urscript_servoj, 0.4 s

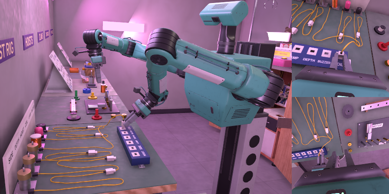R joints 107 56 -92 101 -71 104 -126, 543 -318 226, -14 3 -99, -12 -99 -1, 28. L joints 111 -13 -118 115 -125 78 -47, 454 -142 57, 71 -9 -70, -12 -99 1, 16. Torso joints 589. Base. Camera 811 877 480, -39 -88 -26, -92 39 6
servoj([1.8699, 0.9742, -1.6138, 1.7640, -1.2450, 1.8161, -2.1947]) # right
rq_move(190) # right
servoj([1.9416, -0.2267, -2.0657, 2.0084, -2.1834, 1.3555, -0.8198]) # left
rq_move(219) # left
set_torso([0.589])
set_base([0.000, 0.000, 0.0000])

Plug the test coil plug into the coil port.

servoj([1.8668, 0.9739, -1.6152, 1.7616, -1.2472, 1.8138, -2.1978]) # right
servoj([1.8753, -0.2224, -2.0770, 1.9941, -2.2339, 1.3852, -0.8256]) # left
rq_move(255) # left
set_torso([0.590])
set_base([0.000, 0.000, 0.0004])
